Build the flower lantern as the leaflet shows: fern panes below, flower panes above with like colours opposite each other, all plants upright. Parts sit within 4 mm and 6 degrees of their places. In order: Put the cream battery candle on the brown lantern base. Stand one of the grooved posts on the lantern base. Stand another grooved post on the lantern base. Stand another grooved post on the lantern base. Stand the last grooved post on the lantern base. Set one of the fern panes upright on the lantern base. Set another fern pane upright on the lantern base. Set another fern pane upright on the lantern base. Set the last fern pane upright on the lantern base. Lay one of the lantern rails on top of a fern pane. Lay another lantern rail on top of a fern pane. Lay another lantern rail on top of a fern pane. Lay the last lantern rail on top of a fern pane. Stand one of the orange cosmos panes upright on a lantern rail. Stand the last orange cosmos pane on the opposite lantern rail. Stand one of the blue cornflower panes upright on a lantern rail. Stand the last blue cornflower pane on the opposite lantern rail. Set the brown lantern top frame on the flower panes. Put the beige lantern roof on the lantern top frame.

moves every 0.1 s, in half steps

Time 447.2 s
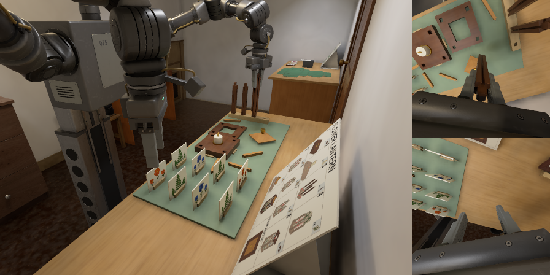C528 R476560344500600500504500400058e418478329 L556568502501600500588499547022e513485544

L443510420499542502500
L444512419499542502500
L442514418500542500500e501492452
L442516418500542500500
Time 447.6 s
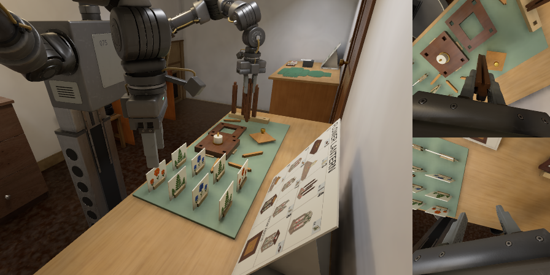C528 R477560345500600500504500400058e418478329 L547570488500600500597500523022e513485537

L444516419500542500500
L443516420499542502500
L444518419499542502500
L443520420500542500500
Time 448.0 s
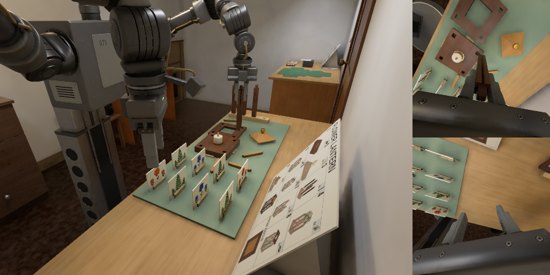C528 R477560344500600500504500400058e418478329 L534574470500600500600500491022e513485525

L442520418500542500500e493504428
L442520418500542500500e489502427
L444520422500540500500e486502428
L454518435500534500500
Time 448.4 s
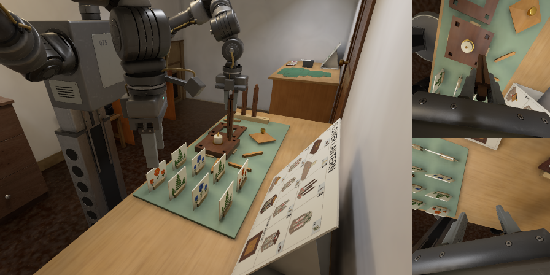C528 R476560344500600500504500400058e418478329 L523578454500600501593500464022e511486511

L466514453500526500500
L482508476
L492504490497504501500
hold
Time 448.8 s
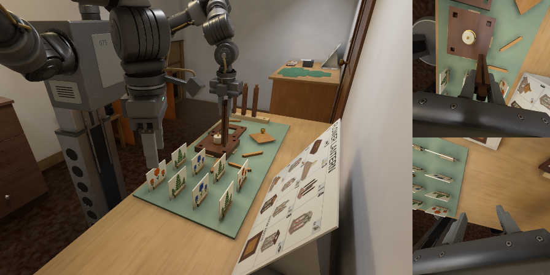C528 R477560344500600500504500400058e418478329 L518580448500600500588500453022e510487505

hold
hold
L500516500
L501532498
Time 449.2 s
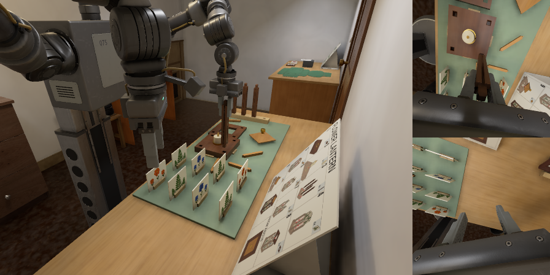C528 R476560344500600500504500400058e418478329 L518581448500600500588500453022e511487505

L501544498
L502542501
L501530503
L499516502
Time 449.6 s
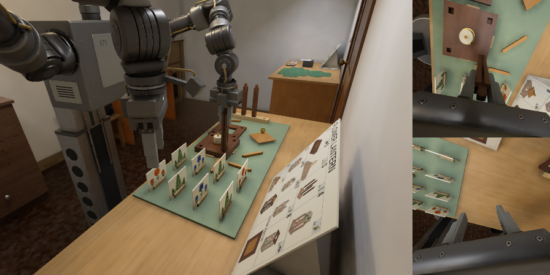C528 R477560344500600500504500400058e418478329 L519589448500600499588500453022e512493504

L499506502
hold
hold
hold
L502500501502500501516
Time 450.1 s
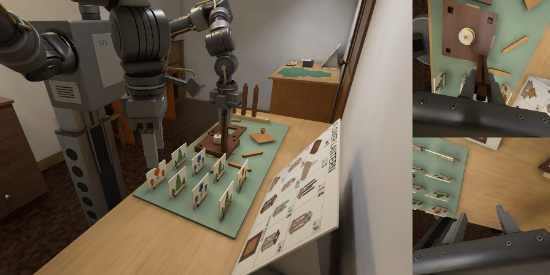C528 R476560344500600500504500400058e418478329 L518590448500600499588500453022e512493504

hold
hold
L498500499501500498500
L498482499
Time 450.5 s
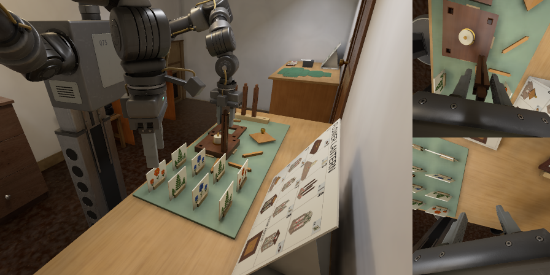C528 R477560344500600500504500400058e418478329 L519590448500600500588500453038e512494503

L498452499
L499418502e482442512
L501396503e474426514
L504388519
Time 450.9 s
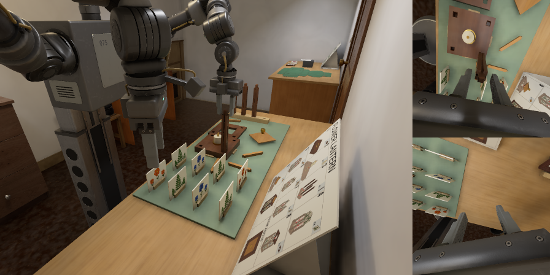C528 R477560344500600500504500400058e418478329 L519576448500600500588500453038e509484505

L508400549
L515422582
L521448605
L525472618
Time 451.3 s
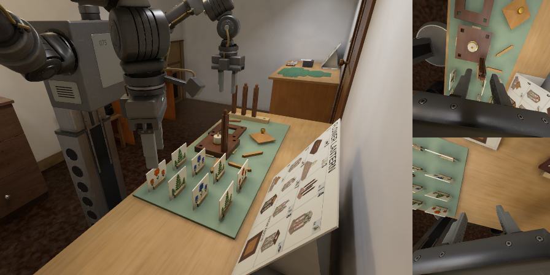C528 R476560344500600501504501400058e418478329 L521560461501600500588499453038e507473520

L524486622e497486611
L524496622e494492609
L524500622e491498610
L523506624e489508606
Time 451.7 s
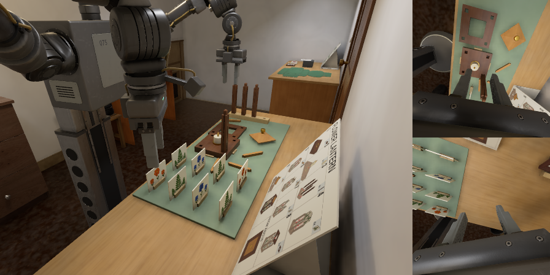C528 R476560344500600501504501400058e418478329 L526558485500600500589499453038e507472542

L523508624e485512605
L523512624e481516600
L522512621e477518595
L522516621e475522591
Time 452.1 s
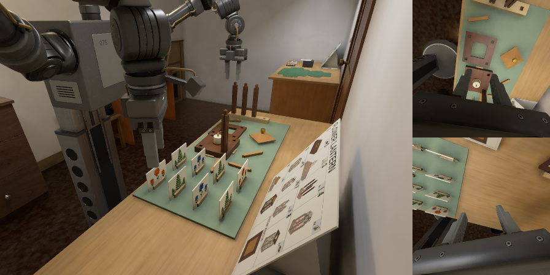C528 R477560345500600500504500400058e418478329 L531560509500600500589500453038e503475563

L522518618e474524586
L523520619e473526580
L524522622e470530576
R500500500 L523522619e469530571
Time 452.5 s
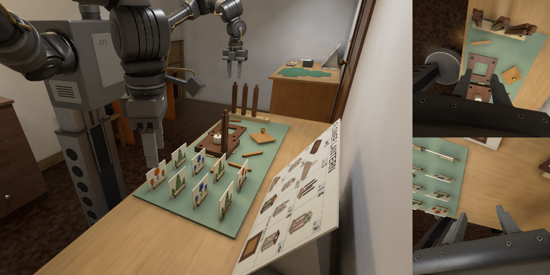C528 R477560344500600500504500400058e418478329 L535564533500600500588500453038e497480579

L522524618e469532564
L521522605e473526551
L517518586e479522539
L511510556
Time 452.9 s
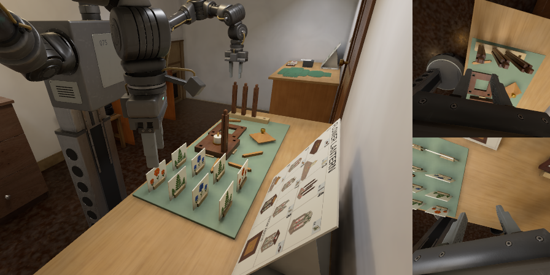C528 R477560345500600500504500400058e418478329 L539569554500600499588500453038e492486590

L505504525
hold
hold
hold
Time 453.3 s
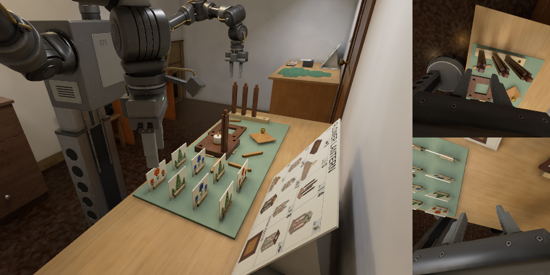C528 R477560344500600500504500400058e418478329 L540569557500600500589500453038e491487592

L500500500
hold
L500512500
L500532500
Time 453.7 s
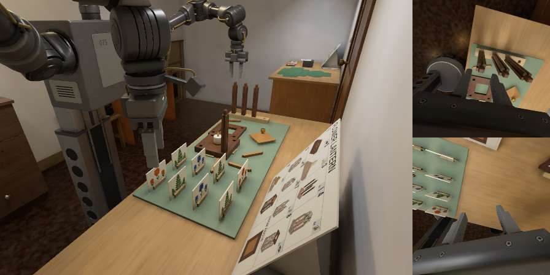C528 R477560345500600500504500400058e418478329 L540570557500600500589500453038e491487592

L500556500
L500574500
L500576500e517548504
L500568500e514546504
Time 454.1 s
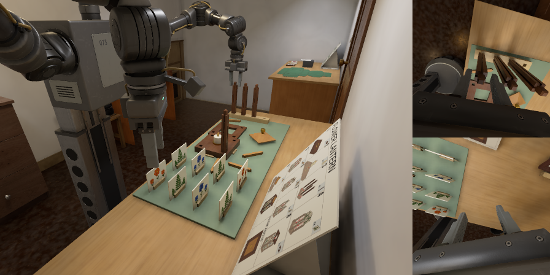C528 R477560344500600500504500400058e418478329 L540582557500600500588500453038e494494592

L499552502
L500528500
L498510499
hold
